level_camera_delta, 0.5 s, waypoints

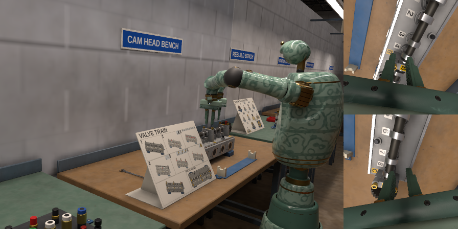R 286 307 1852, -1 100 0, -99 -1 12, 22. L 226 305 1680, 0 100 0, -90 0 44, 22. Base. Camera 534, 1 16 99, 100 -6 0

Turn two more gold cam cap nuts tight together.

R523498534500373499500 L524514534501438500500 B500500500
